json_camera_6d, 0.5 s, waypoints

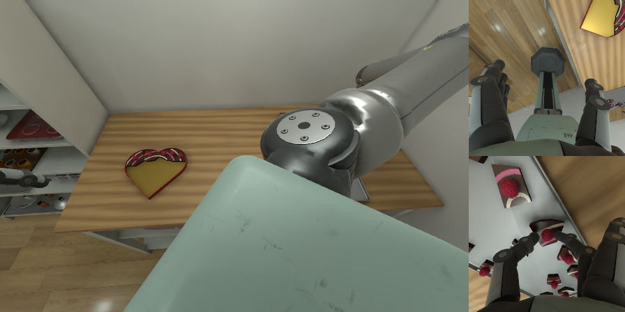R 467 -81 829, 0 60 80, 86 41 -30, 25, tips 0 -22 145, 23 99 132, 0 20 146, -23 103 129. L -334 89 230, 0 58 81, 50 -71 50, 126, tips 0 76 145, 23 -74 147, 0 -74 147, -23 -74 147. Base. Head -60 54. Camera 1464, 0 -58 -81
{"right": {"position": [0.467, -0.081, 0.829], "rotation": [0.510, -0.689, 0.515, 0.860, 0.411, -0.302], "gripper": 0.025, "thumb": [0.000, -0.022, 0.145], "index": [0.023, 0.099, 0.132], "middle": [0.000, 0.020, 0.146], "ring": [-0.023, 0.103, 0.129]}, "left": {"position": [-0.334, 0.089, 0.230], "rotation": [-0.868, -0.403, 0.292, 0.497, -0.706, 0.505], "gripper": 0.126, "thumb": [0.000, 0.076, 0.145], "index": [0.023, -0.074, 0.147], "middle": [0.000, -0.074, 0.147], "ring": [-0.023, -0.074, 0.147]}, "base": [0.000, 0.000, 0.000], "head": [-1.050, 0.949]}

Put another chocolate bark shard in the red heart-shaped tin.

{"right": {"position": [0.467, -0.078, 0.832], "rotation": [0.510, -0.690, 0.514, 0.860, 0.411, -0.302], "gripper": 0.001, "thumb": [0.000, -0.014, 0.144], "index": [0.023, 0.101, 0.130], "middle": [0.000, 0.012, 0.145], "ring": [-0.023, 0.100, 0.131]}, "left": {"position": [-0.334, 0.089, 0.229], "rotation": [-0.868, -0.403, 0.292, 0.497, -0.706, 0.504], "gripper": 0.126, "thumb": [0.000, 0.076, 0.145], "index": [0.023, -0.074, 0.147], "middle": [0.000, -0.074, 0.147], "ring": [-0.023, -0.074, 0.147]}, "base": [0.000, 0.000, 0.000], "head": [-1.047, 0.949]}
